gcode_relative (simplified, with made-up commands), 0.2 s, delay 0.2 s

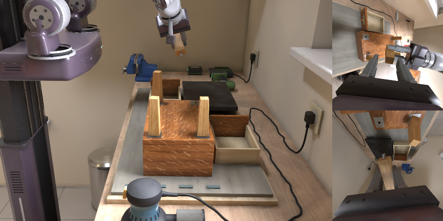R 426 -31 366, 20 66 -73, -96 0 -27, 29. L 412 36 422, 19 -68 -71, -18 -73 66, 51. Base. Camera 390 -1136 589, 0 92 -39, 100 1 1

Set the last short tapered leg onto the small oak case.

T1 G91 G1 X0.8 Y-0.1 Z19.2 A0.0 B0.0 C0.0 S0.0
T2 G91 G1 X-0.3 Y0.4 Z18.2
